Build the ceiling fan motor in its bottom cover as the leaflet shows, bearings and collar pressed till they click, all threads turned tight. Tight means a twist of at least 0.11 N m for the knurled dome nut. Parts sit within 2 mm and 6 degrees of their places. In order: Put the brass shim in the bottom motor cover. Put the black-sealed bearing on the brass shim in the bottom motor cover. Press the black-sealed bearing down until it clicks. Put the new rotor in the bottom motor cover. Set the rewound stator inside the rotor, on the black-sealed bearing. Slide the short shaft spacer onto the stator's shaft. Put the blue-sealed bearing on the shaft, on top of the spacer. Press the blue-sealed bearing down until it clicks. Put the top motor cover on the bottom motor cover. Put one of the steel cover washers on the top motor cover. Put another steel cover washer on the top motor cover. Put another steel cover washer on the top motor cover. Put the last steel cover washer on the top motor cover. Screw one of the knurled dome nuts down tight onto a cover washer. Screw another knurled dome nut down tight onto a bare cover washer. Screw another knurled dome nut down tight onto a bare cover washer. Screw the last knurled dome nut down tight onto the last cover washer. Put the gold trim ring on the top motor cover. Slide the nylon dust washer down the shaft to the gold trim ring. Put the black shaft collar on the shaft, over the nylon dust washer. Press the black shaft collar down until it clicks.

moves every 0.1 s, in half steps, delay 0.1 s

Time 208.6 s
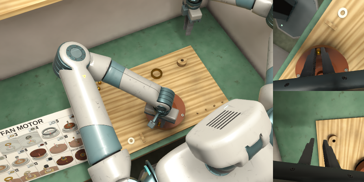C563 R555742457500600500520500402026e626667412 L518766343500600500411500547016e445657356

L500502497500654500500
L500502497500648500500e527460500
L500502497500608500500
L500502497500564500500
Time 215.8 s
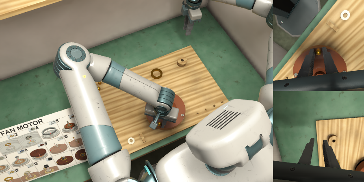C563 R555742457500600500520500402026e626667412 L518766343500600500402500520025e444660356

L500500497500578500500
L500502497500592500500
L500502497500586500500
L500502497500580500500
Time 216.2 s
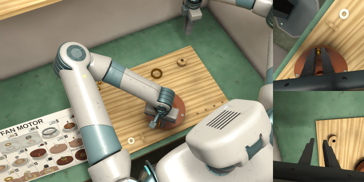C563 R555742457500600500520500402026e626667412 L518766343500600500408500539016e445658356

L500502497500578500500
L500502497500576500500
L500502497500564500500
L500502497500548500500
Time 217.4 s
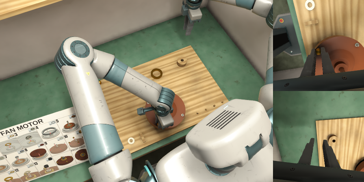C563 R555742457500600500520500402026e626667412 L518766344500600500464500593016e448653356

hold
hold
hold
hold
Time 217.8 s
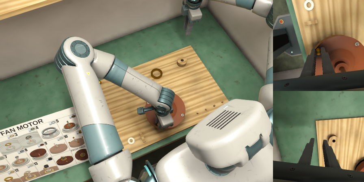C563 R555742457500600500520500402026e626667412 L518766344500600500463500593015e448653356

L500502497500498500511
hold
hold
hold
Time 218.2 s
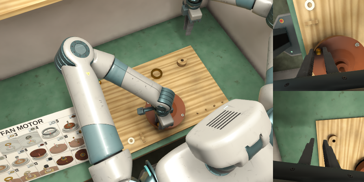C563 R555742457500600500520500402026e626667412 L518766343500600500462500593026e448653356

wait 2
L498478499500494500500
L494458501500488500500
L479450512502476501500
L463458522500464500500
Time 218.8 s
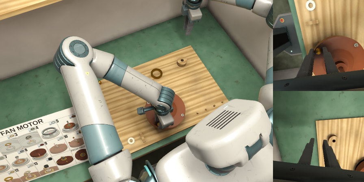C563 R555742457500600500520500402026e626667412 L517763344500600500460500592026e447651356

L442476537500458500500
L430492547500458500500
L426504549500456500500
L426508549500452500500
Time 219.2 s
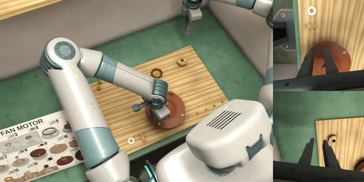C563 R555742457500600500520500402026e626667412 L510758349500600500443500582026e438646350

L426510549500450500500
L423512552502448501500
L420514553502448501500e446508462
L418514553502448501500e450508463
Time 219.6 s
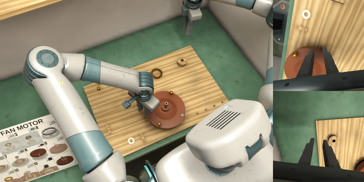C563 R555742457500600500520500402026e626667412 L499759357501600500423501564026e427648343

L416512555502448501500e450510463
L415512557500448500500e452514464
L415514557500450500500e460512467
L415514557500450500500e464514471
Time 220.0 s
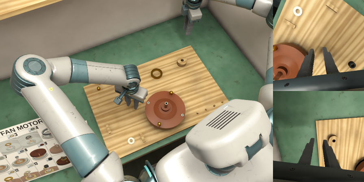C563 R555742457500600500520500402026e627667412 L486761366500600500408500540026e419649337

L415514557502450501500
L418512556502448501500
L417514558502448501500
L415514557502448501500
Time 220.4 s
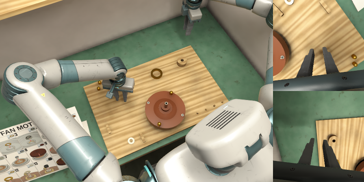C563 R555742457500600500520500402026e627667412 L474763374500600500401500516026e414652333

L415514557502448501500
L416514555502448501500e473540482
L419512555500448500500e475542484
L423512552500448500500
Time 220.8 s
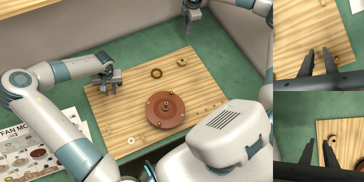C563 R555742457500600500520500402026e627667412 L461765383500600500401500488026e409656330

L428514546500450500500
L439516542502452501500
L449520534502462501500
L460522527502472501500
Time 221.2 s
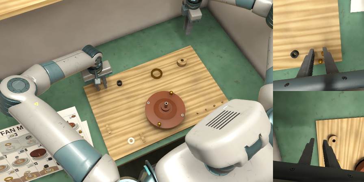C563 R555742457500600500520500402026e627667412 L449767392501600500408501461026e407661328

L475518516502484501500
L487512508
hold
hold
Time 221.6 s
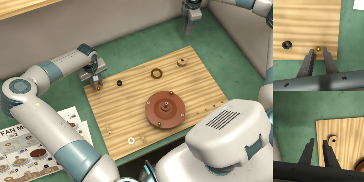C563 R555742457500600500520500402026e627667412 L443770396500600500415500447026e407664329

hold
L501520498
L500536500e509518514
L500550500
L502546501
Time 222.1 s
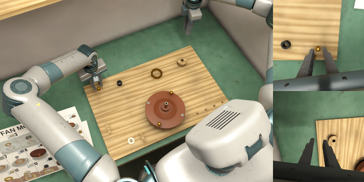C563 R555742457500600500520500402026e627667412 L442772396500600500416500447026e407666330

L500534500
hold
hold
hold
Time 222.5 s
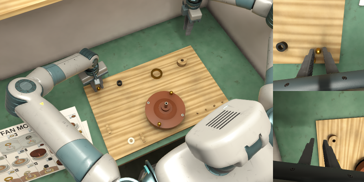C563 R555742457500600500520500402026e627667412 L442778397500600500415500447026e408669331

hold
L500502497500500500473
hold
hold
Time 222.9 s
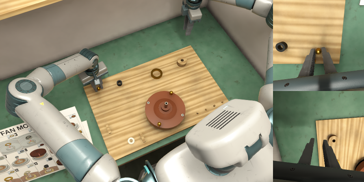C563 R555742457500600500520500402026e627667412 L442779397500600500415500447016e408669331

hold
L501498498
L502478497500498500500
L505456496500494500500
L519444492500484500500
L535444484500474500500
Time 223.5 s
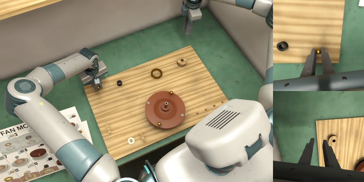C563 R555742457500600500520500402026e627667412 L443776397500600500416500446016e408667331

L552454477499464502500e514460508
L566462472500458500500e519458512
L578470466500454500500
L588472463500452500500
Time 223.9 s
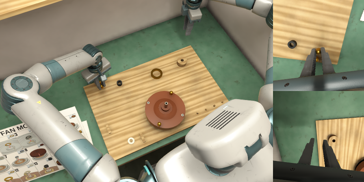C563 R555742457500600500520500402026e627667412 L449768394500600500426500433016e409661331

L593474459498450499500
L596474459498450499500
L597476457498450499500e538468529
L596476459500450500500e544462531
